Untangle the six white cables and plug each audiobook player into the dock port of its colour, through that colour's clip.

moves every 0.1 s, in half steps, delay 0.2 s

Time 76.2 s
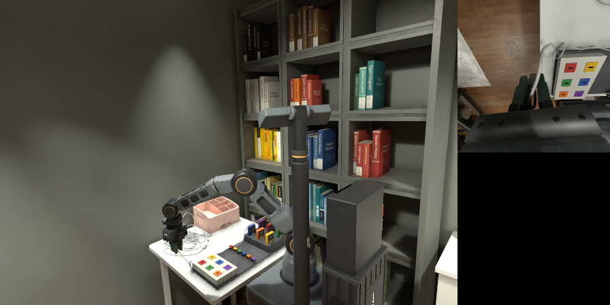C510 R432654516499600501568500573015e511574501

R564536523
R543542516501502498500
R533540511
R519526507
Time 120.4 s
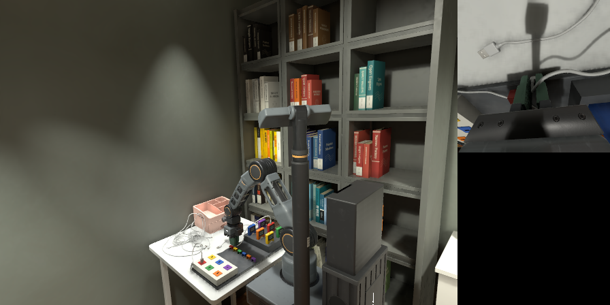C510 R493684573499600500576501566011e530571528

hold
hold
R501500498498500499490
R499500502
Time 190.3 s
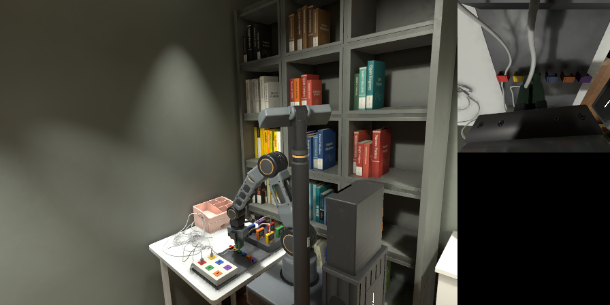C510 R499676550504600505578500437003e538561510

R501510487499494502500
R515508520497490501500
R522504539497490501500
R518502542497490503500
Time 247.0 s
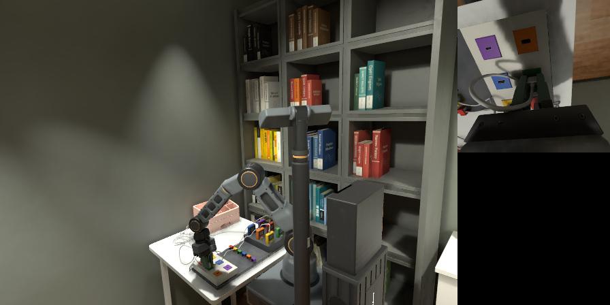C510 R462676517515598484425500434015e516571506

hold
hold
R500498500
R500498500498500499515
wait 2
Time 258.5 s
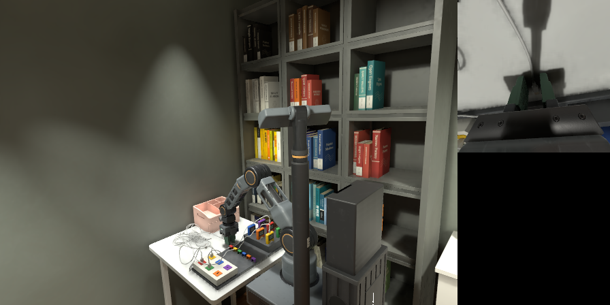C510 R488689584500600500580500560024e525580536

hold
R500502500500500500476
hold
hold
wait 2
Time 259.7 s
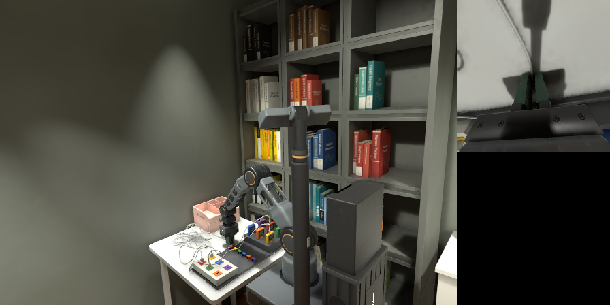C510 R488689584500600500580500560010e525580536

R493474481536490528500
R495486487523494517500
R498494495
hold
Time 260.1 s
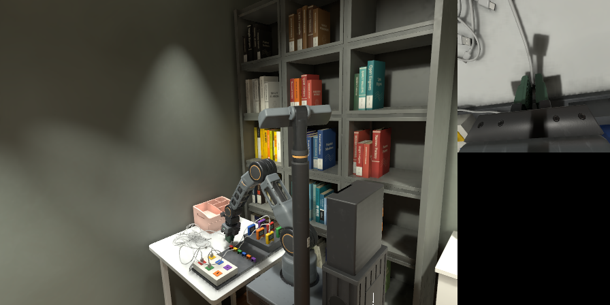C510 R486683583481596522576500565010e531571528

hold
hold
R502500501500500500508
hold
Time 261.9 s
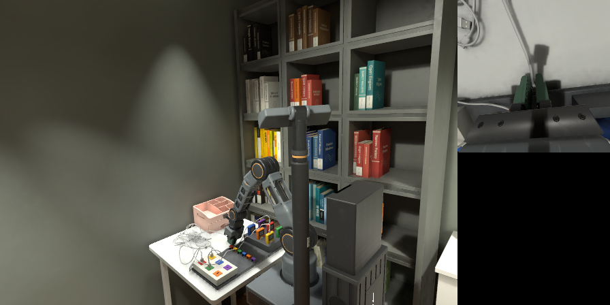C510 R490684578479595524575500566011e532569525

R513502486478500481500
R510504487478500481500
R509504491478500481500
R509506491480500482500
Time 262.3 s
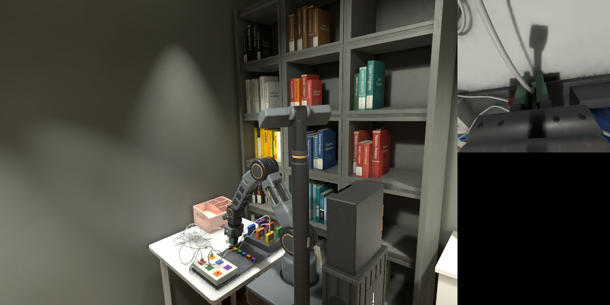C510 R492684575490599511575500566011e532570526

R505504494487500490500
R505502494
hold
hold
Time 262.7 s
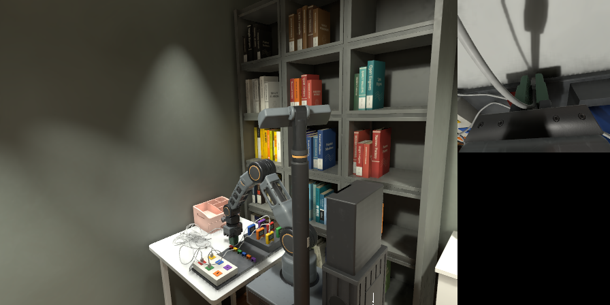C510 R493684574500600500575500566011e530572529

hold
R503502497500500500490
R500500500
R490496513
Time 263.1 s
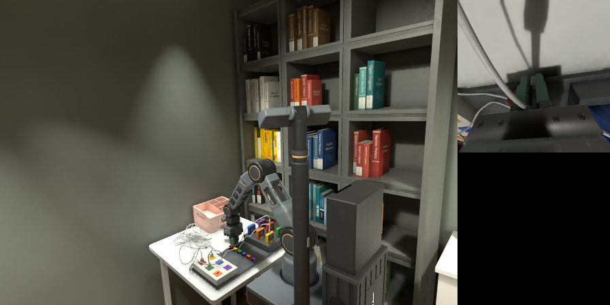C510 R493684574500600500575500566011e530572529

R477492527
R478492523
R491496509500500500500
hold
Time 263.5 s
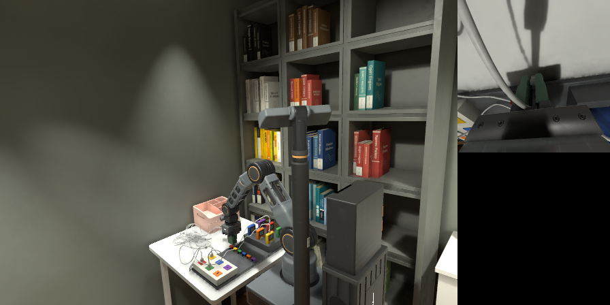C510 R490683577500600500575500566010e529574530

hold
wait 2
R500506500500500500509
R500512500
R499516502
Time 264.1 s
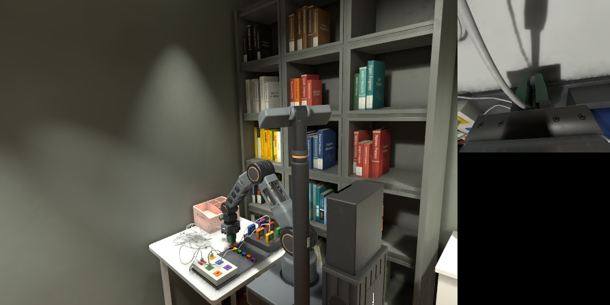C510 R490683578500600500575500566010e528574530

R500514500
R500512500
R500510500500500500509
hold
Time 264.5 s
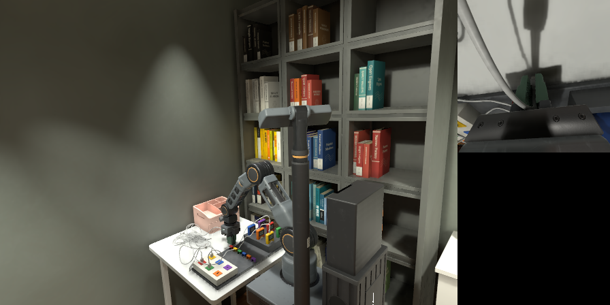C510 R490685578500600500575500566011e527575531

hold
hold
R500502500500500500490
R500500500
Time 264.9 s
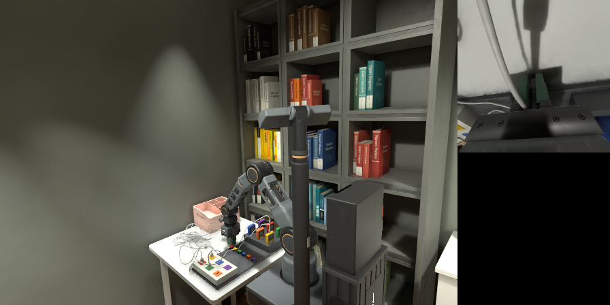C510 R490686578500600500575500566011e527575531

R500482500
R500464500
R500452500
R500454500
R502470501
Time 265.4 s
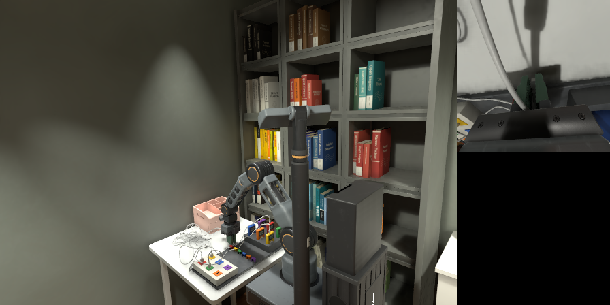C510 R490683578500600500575500566010e528574530

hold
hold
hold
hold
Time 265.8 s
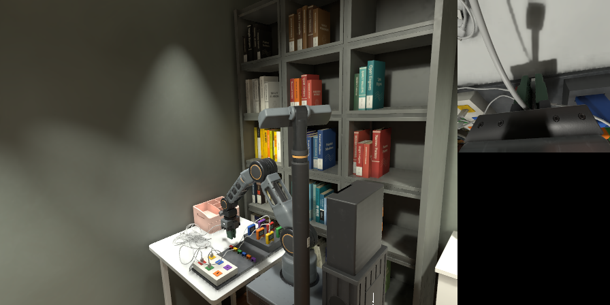C510 R490676578500600500575500566010e531571527

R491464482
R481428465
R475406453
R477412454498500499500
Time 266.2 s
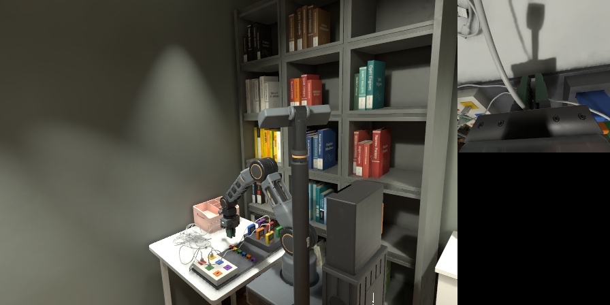C510 R489672576500600500575500566010e531570526

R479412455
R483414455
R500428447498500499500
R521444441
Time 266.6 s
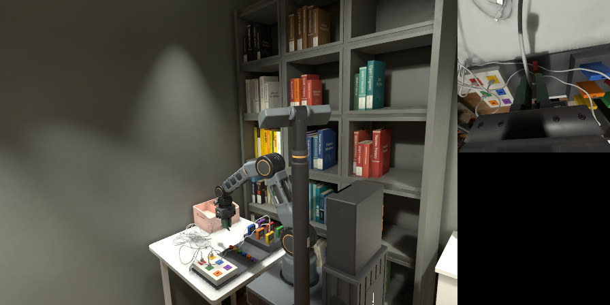C510 R484650565500600500575500566009e538562512

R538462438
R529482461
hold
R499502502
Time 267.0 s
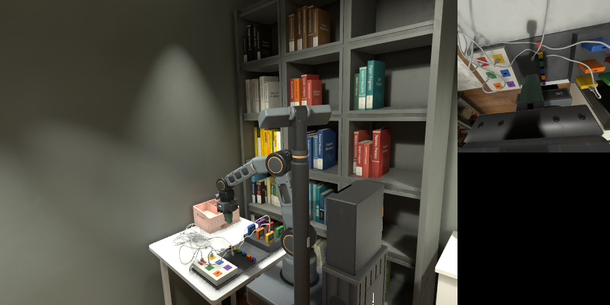C510 R489642554500600499575500566000e546559504

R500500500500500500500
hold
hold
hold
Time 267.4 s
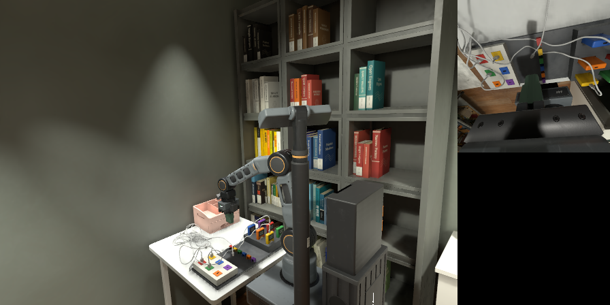C510 R490642554500600499575500566000e547558502

hold
R495538524500510500524
R493576549500518500500
R491598562500526500500
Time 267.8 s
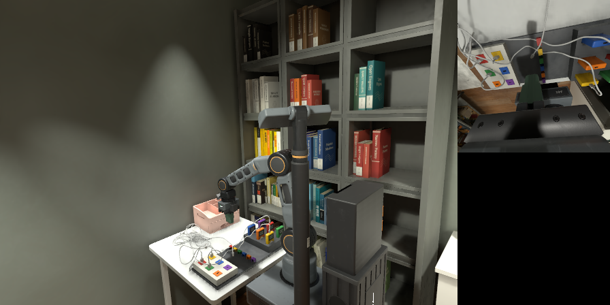C510 R489642554500600499575500566000e547558502

R492594560502528501500
R492596560502530501500
R490592559502528501500
R493566543502520501500
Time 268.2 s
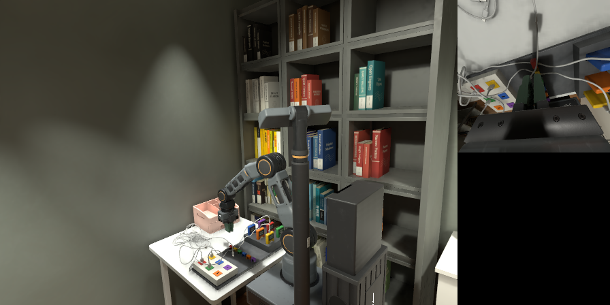C510 R488662566500600499586500551010e537563514

R496534522
R498512510
hold
hold
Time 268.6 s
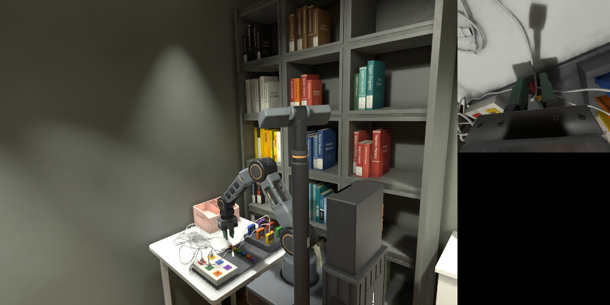C510 R486674574500600500591500540024e530570525

hold
R500518500
R502534501
R503540499
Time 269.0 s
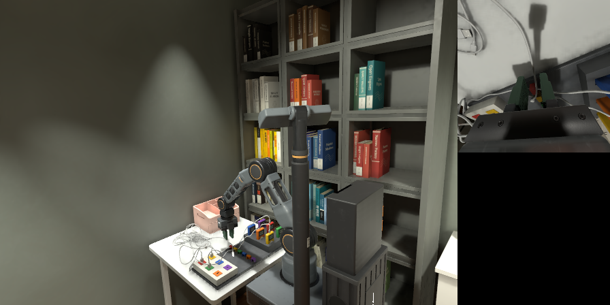C510 R486675574500600500591500540024e529571525

R500528500
R500516500
hold
hold
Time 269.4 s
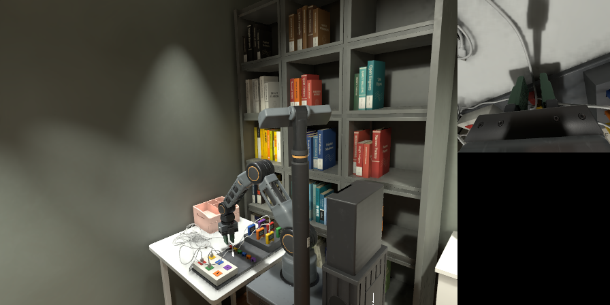C510 R486681574500600500591500540024e527573527

R501500498500500500492
hold
R500500500
hold
hold
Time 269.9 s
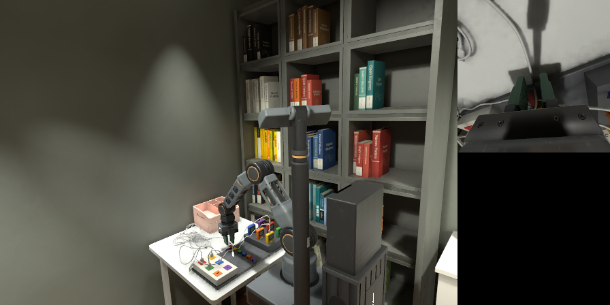C510 R487682574500600500591500540024e527573528

R500500500500500500493
hold
R500500500500500500497
hold
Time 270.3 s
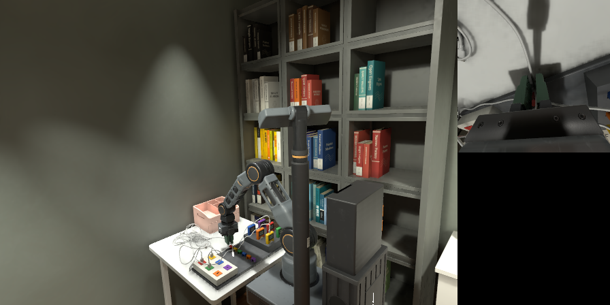C510 R486682574500600500591500540009e527573528

R500500500500500500497
hold
hold
hold
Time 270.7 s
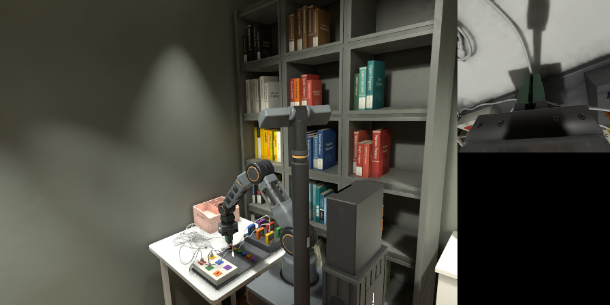C510 R486682574500600500591500540003e527573528

hold
R496470509500498500500
R489446519500494500500
R481456537500486500500
R472488551498478499500
R467510562498474499500
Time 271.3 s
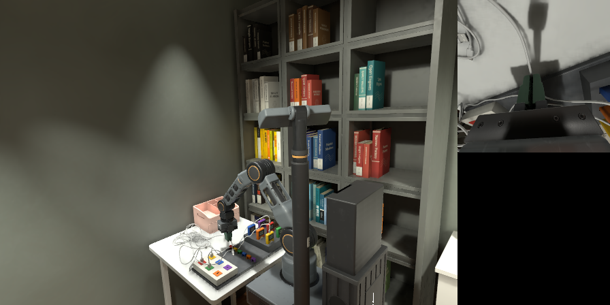C510 R485676576500600500591500542003e529572527

R465514565500474500500
R465518565502474501500
R466522564502472501500
R474534552502472501500
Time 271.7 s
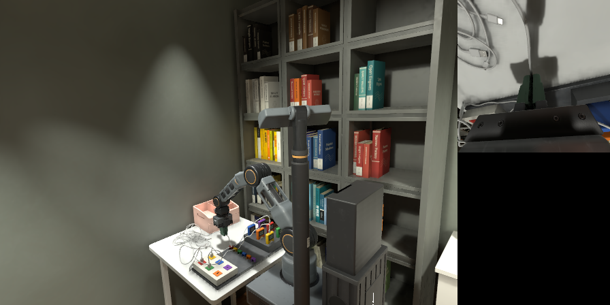C510 R478676589500600499581500559003e523581536

R481546537502476501500
R487550527500484500500
R491542520
R495524511
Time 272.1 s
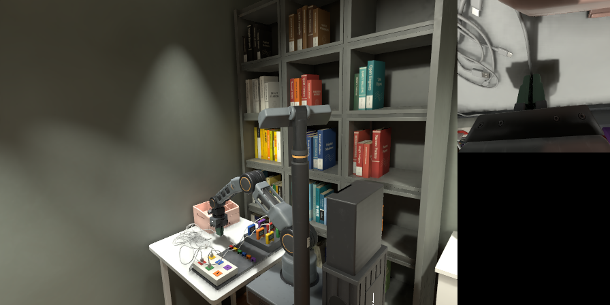C510 R473683598500600500570500572003e519589541

hold
R500500500
hold
hold
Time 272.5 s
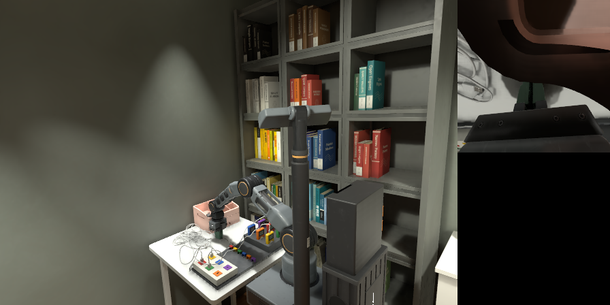C510 R472688601500600500568500574003e517595544

R500500500500500500521
hold
hold
hold
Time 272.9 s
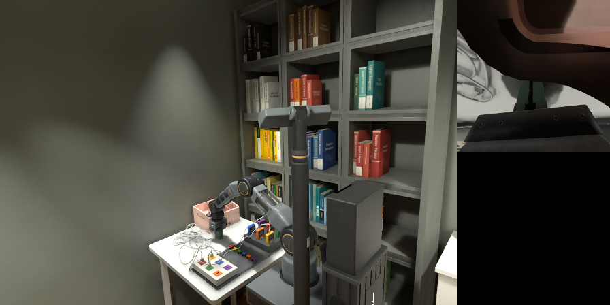C510 R472688601500600500568500574003e517594544

hold
hold
hold
hold
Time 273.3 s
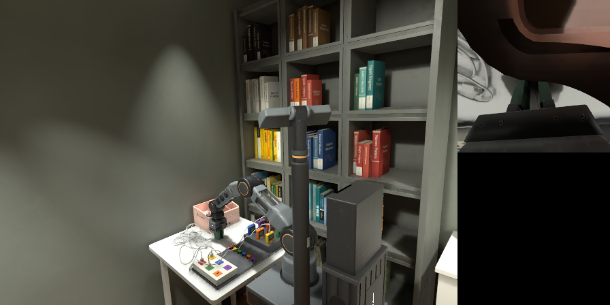C510 R472688601500600500568500574022e517594544

R503496499
R508476493
R518456484
R531458472
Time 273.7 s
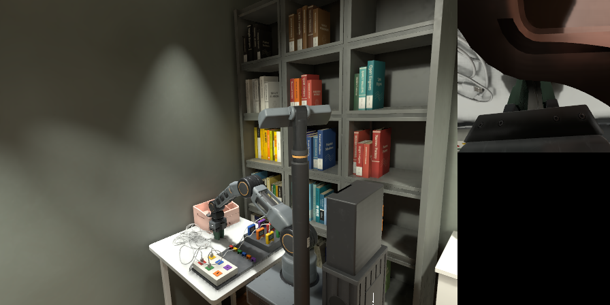C510 R472688601500600500568500574024e517594544

R539474463
R544490457
R544496457
R531500472
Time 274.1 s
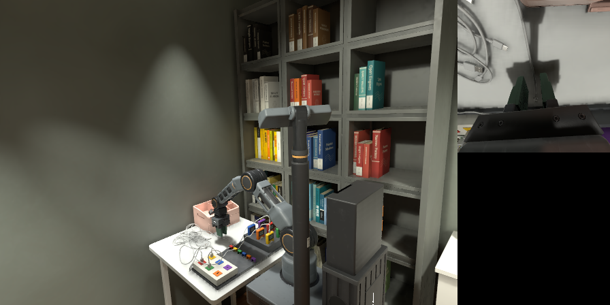C510 R478681596500600500568500574024e522585539

R511500490
hold
hold
hold
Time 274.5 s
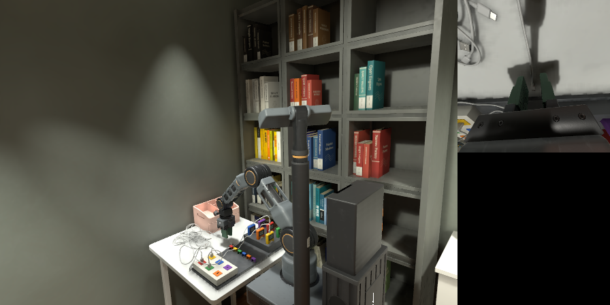C510 R484680590500600500568500574024e525580536

R509504480500506500500
R519508463500510500500
R517504468500508500500
R505502489500504500500
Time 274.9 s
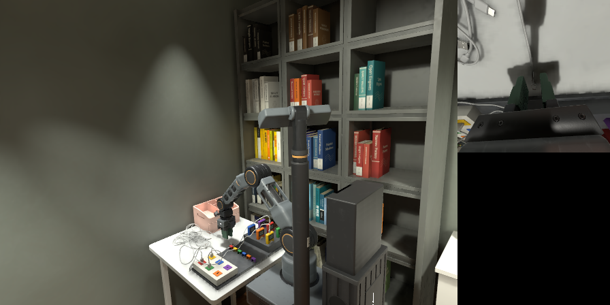C510 R486681586500600500570500571024e526578534

R500500500
hold
hold
R500518500504508495500
R502536501509516491500
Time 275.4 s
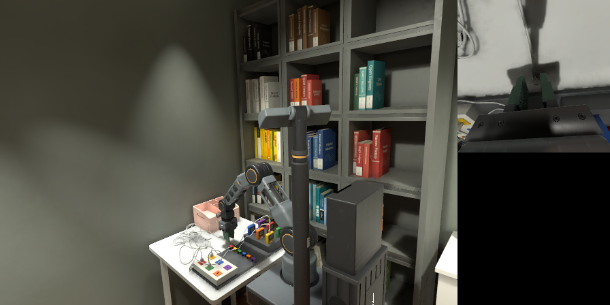C510 R487681585500600500572500570024e527577533

R502538501506512492500
R502528501
R502514501
hold
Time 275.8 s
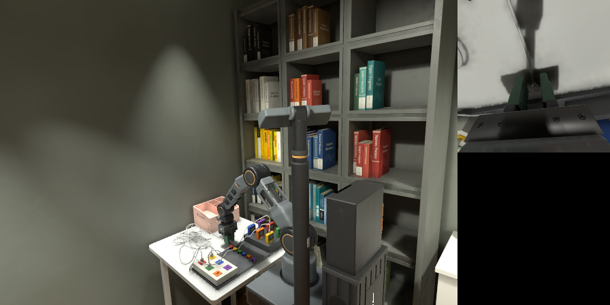C510 R487687585504600503576494564024e524579535

R500502500
hold
hold
hold
R498500499500500500476
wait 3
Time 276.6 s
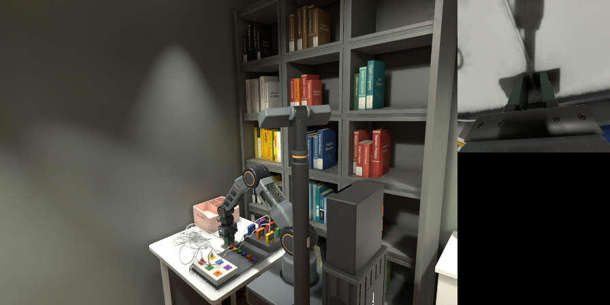C510 R487688585504600504576494564024e524580535

hold
hold
hold
hold
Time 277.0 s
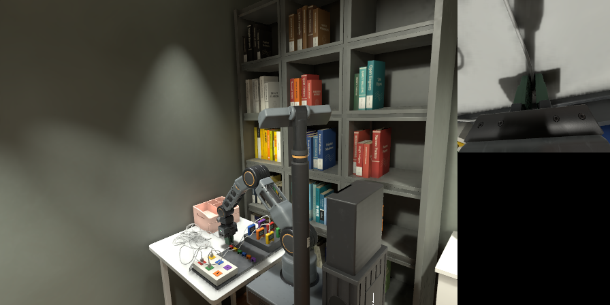C510 R487689585504600504576494564010e524580535

R504490486496498505500
R505480476493496510500
R505482480
hold
hold
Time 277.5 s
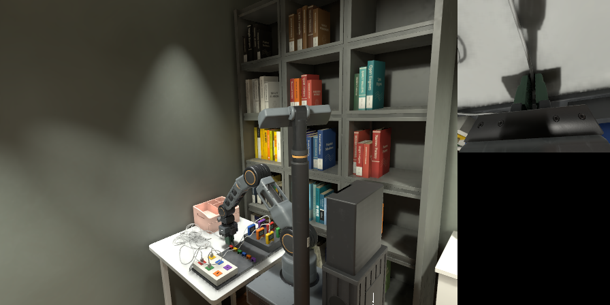C510 R487687582501600501576498565010e525578534

hold
R500506500500500500508
R500514500
R500518500
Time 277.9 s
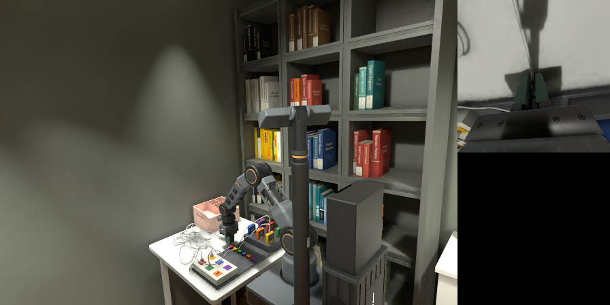C510 R487686581500600501575500566010e526577533

R500516500
hold
hold
hold
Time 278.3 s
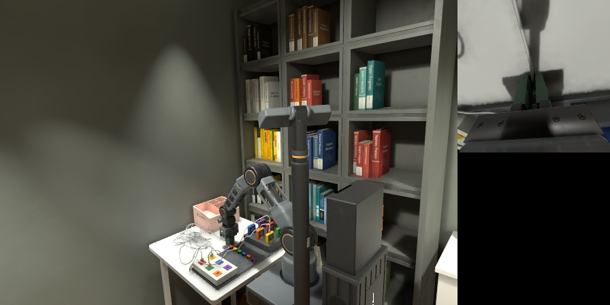C510 R487689581500600500575500566011e525579534

R501494498514500513500
R502484496528500524500
R504478495535500529500
R504480495531500528500
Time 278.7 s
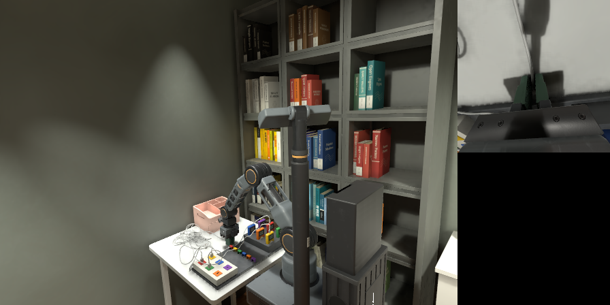C510 R487688581494600507575500566011e526577533

R507488494520500518500
R509496491
R507498490
R507494490
